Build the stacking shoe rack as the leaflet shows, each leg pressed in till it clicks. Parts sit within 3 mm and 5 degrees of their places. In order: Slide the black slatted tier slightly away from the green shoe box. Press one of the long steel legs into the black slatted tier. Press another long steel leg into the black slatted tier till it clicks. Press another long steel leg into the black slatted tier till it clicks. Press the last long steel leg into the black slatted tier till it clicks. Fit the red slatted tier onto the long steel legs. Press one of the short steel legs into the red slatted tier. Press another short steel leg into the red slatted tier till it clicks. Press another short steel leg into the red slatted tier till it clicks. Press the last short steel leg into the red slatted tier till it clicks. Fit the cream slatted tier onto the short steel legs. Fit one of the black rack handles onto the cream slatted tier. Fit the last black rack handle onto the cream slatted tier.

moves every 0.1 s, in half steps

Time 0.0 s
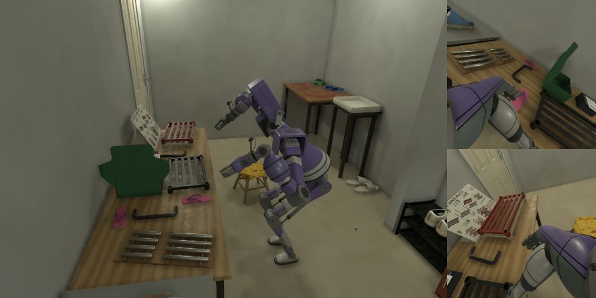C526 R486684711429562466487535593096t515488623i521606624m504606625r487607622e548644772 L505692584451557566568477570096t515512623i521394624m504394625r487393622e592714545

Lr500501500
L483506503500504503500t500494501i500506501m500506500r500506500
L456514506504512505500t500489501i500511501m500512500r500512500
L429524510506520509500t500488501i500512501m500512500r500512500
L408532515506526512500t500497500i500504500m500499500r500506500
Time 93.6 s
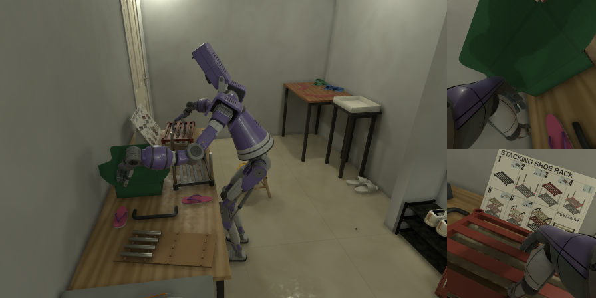C526 R404722796501596471400499495071t515504624i521590625m505590625r487590621e496668789 L371697552469594485544500410030t515476624i521431625m504430625r487430622e459663564

Rt500506500i500495500r500495500
Ri500501500m499500500r500495500
Rt501505500i500497500m499499500r500499500
Rt501518499i500490500m499495500r500498500
Rt502529496i500483499m499491499r500496500
Rt502531495i499482499r501495500
Rt502532493i499481498m500489498
hold
Rt502532494r500495500
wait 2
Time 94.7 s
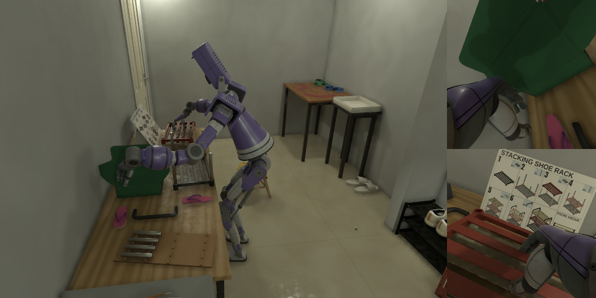C526 R404722796501596471400499495060t515510624i521585625m505585625r487586622e496668789 L371697552469594485544500410030t515476624i521431625m504430625r487430622e459663564

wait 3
R501484498
R501460498
R500428500
R500410500
R501404498500498500500
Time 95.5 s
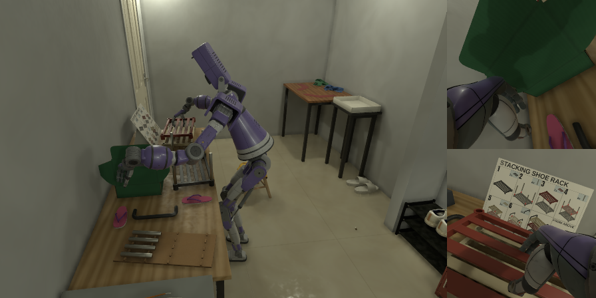C526 R404711796502596471400500495060t515510624i520585625m504585625r487585622e498663792 L371697553469594485544500410030t515476624i521431625m504430625r487430622e459663564

R501404498
R502408497
R501408496500498500500
R501410496
R502408497500498500500
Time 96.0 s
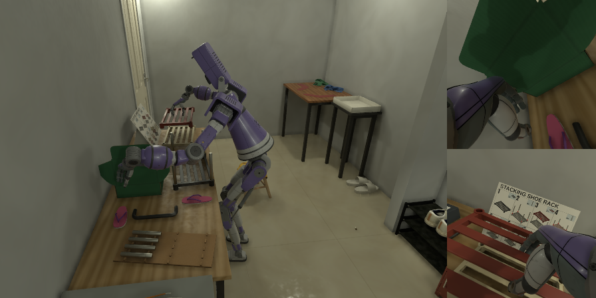C526 R405686795502596471400500493060t515510625i520585625m504585625r487585622e498654795 L371697553469594485544500410030t515476624i521431625m504430625r487430622e459663564

R502410497500498500500
R504410491499496502500t500532494i500481498m500490499e488470506
R510420475499496502500
R519438460500494500500
R521460454500494500500
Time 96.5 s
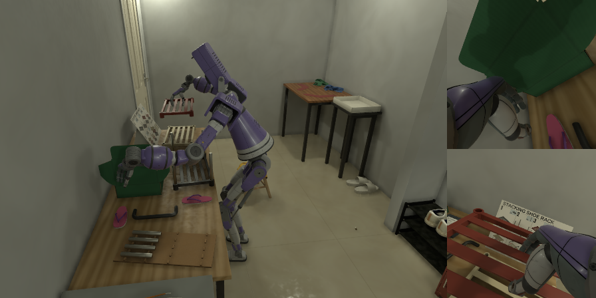C526 R407665790503596471401500490060t514510624i521585625m504585625r487586622e497647797 L371697553469594485544500410030t515476624i521431625m504430625r487430622e459663564

R520478458498496499500
R512494477498498499500
hold
R500498500
hold
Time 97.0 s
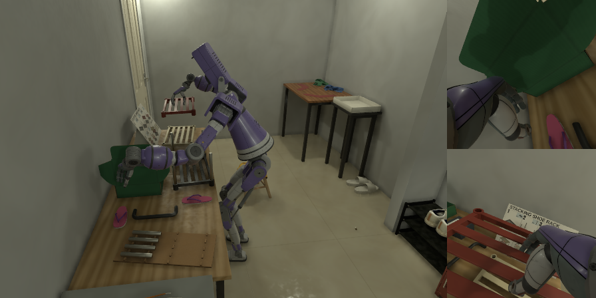C526 R410663785504596471401500488060t514510624i521585625m504586625r487586622e500646797 L371697553469594485544500410030t515476624i521431625m504430625r487430622e459663564

hold
B499502500
B498504500
B497507500
B496510500
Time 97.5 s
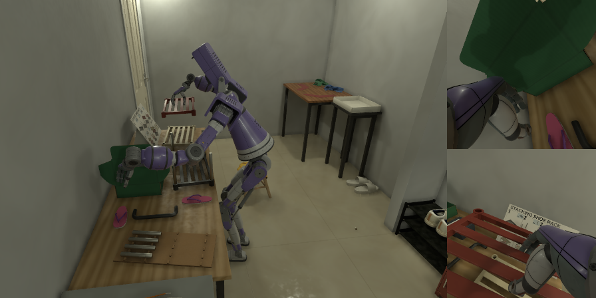C526 R410663783504596471401500488060t514510624i521585625m504586625r487586622e500646796 L371697551469594485544500410030t515476624i521431625m504430625r487430622e460663563

B494514500
B493517501
B492520501
B491522501
B490524500
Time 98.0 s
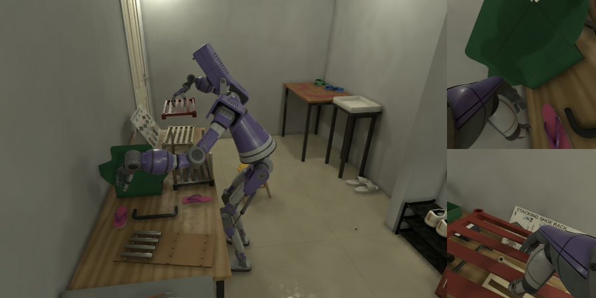C526 R412663773504596471401500487060t514510624i521585625m504586625r487586622e502646786 L374697541469594485545500411030t515476624i521431625m504430625r487430622e462663553

B489527500
B488529500
B487532501
B486534501
B486535501
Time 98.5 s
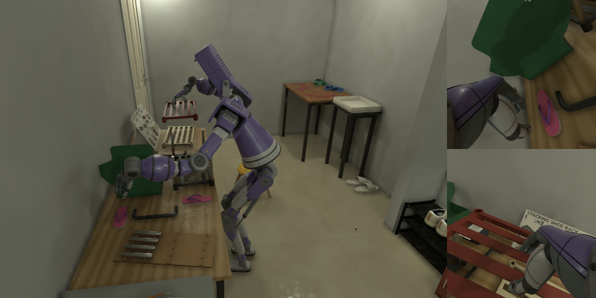C526 R416663757504596471401500487060t514510624i521585625m504586625r487586622e506646769 L378697524469594485545500411030t515476624i521431625m504430625r487430622e467663536

B485536501
B485537501
B484538501
B484540501
B483540501
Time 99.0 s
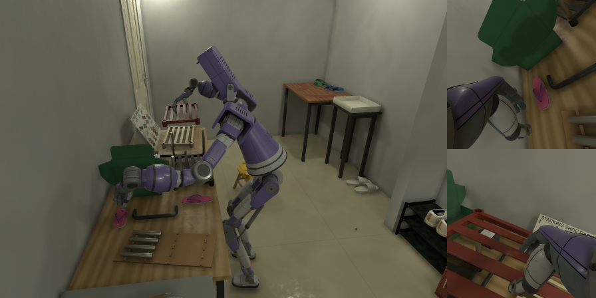C526 R421663735504596471401500487060t514510624i521585625m504586625r487586622e511646748 L384697503469594485545500411030t515476624i521431625m504430625r487430622e472663515

B483541501
B483542501
B483541501
B484540501
B484540501
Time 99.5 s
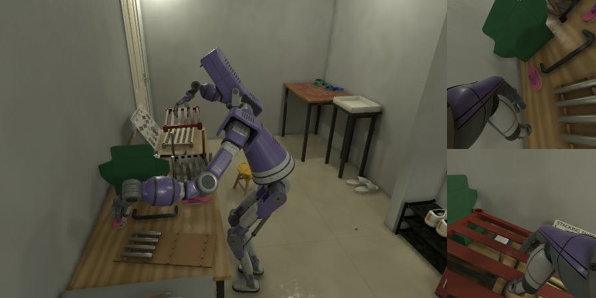C526 R427663712504596471401500487060t514510624i521585625m504586625r487586622e516646725 L391697479469594484545500411030t515476624i521431625m504430625r487430622e479663492

B484538500
B484538500
B485537501
B486535501
B487533501
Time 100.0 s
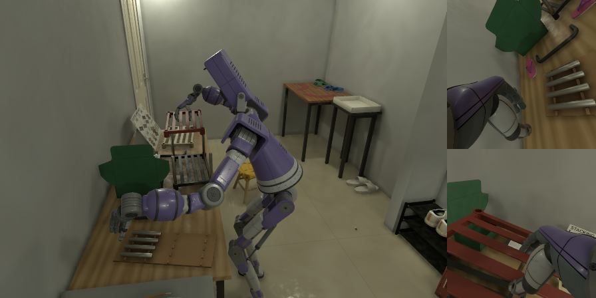C526 R432663693504596471401500486060t514510624i521585625m504586625r487586622e521646705 L396697460469594485546500411030t515476624i521431625m504430625r487430622e484663471

B487532501
B488529501
B488527500
B490525500
B491522501
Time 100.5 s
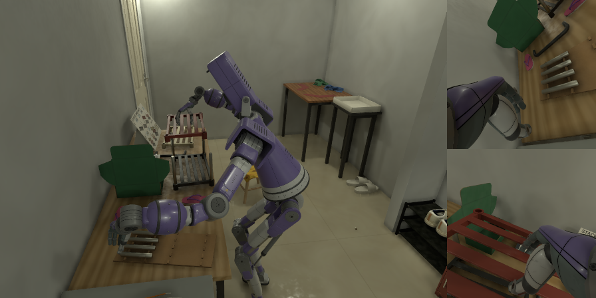C526 R436663675504596471401500486060t514510624i521585625m504586625r487586622e525646689 L401697442469594484546500411030t515476624i521431625m504430625r487430622e489663455

B492519501
Rt502532494m501489498r500495499 B493516500
B494514500
B496511500
B497508500
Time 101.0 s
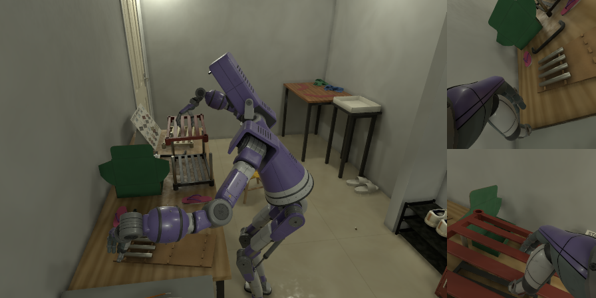C526 R438663666504596471401500486060t514510624i521585625m505585625r487586621e528646680 L403697433469594484546500411030t515476624i521431625m504430625r487430622e491663447

B498504500
hold
hold
hold
hold
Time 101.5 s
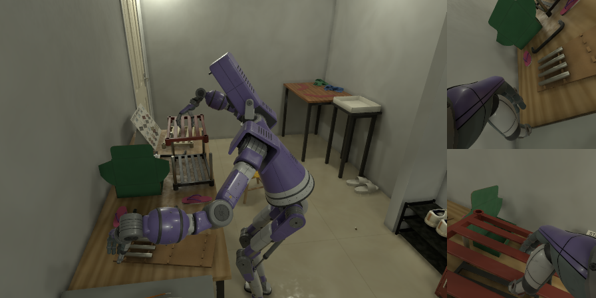C526 R438663665504596471401500486060t514510624i521585625m505585625r487586621e528646679 L404697432469594484546500411030t515476624i521431625m504430625r487430622e492663446

hold
hold
R507502487500498500500
R514508471500496500500
R523514455500494500500
